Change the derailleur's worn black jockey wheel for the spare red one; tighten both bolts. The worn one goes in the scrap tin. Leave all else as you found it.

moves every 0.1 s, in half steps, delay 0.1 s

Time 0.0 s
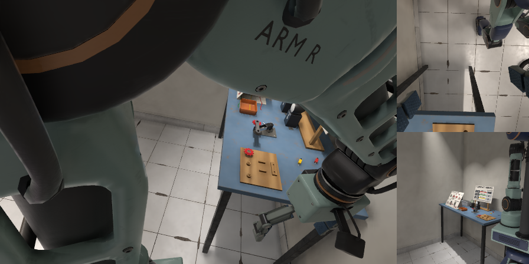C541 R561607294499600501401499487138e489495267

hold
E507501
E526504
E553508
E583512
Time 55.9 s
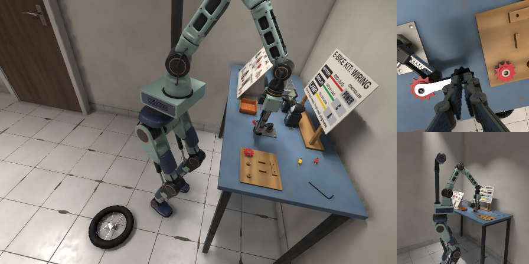C541 R586638424500600500484500401006e532506455

R500502500500404500500
R500502500500388500500
R500502500500384500500
R502502499501384502500
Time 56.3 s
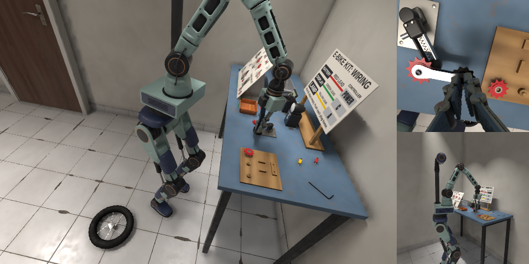C541 R586638424500600500539500408006e530506452

R502502499501384502500
R502502499500384500500
R502502499500386500500
R502502499501386502500
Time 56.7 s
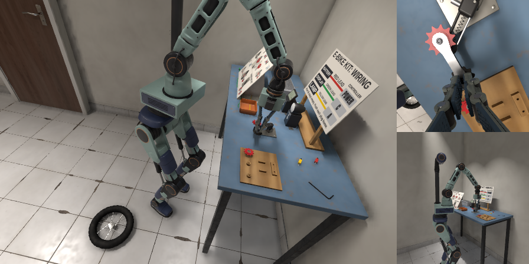C541 R585638424499600500596501471006e528506447

R502502499501384502500
R502502499502386499500
R504502498502384499500
R504502498500384500500
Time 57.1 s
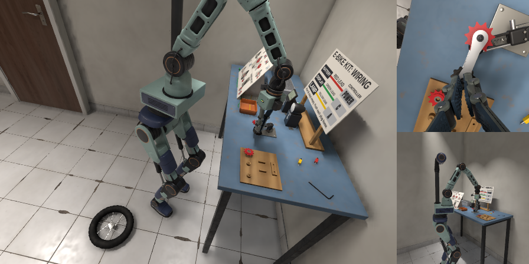C541 R585638424499600500584500554006e526506442

R504502498500384500500e490504467
R504502498500384500500
R504502500500386500500
R504502500500384500500
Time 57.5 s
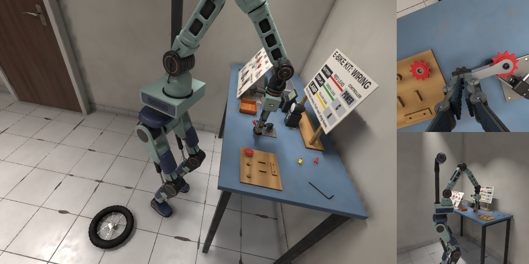C541 R585638424499600500514500599006e524506436

R504502500501384502500
R504502500501384502500
R504502500502384499500
R504502500502386499500
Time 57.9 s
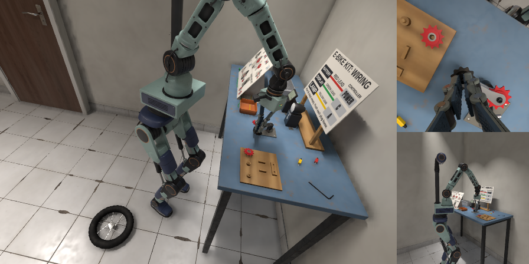C541 R585638424499600500433499575006e523508430

R503502501502384499500
R503502501502384499500e488514457
R503502501500384500500
R503502501500384500500
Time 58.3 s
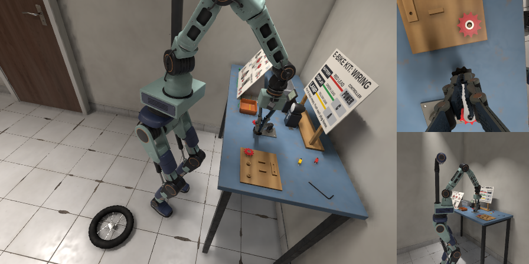C541 R585637424499600500400499498006e520510422

R503502501502386499500
R503502501503386501500
R503502501501386502500
R503502501502384499500
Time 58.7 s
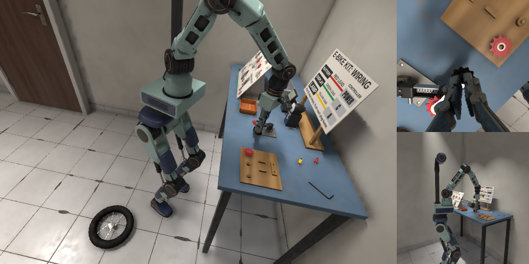C541 R585637424499600500437499422006e518514414

R503502501502392499500e486534449
R503502501502434499500
hold
R502502499500496500500
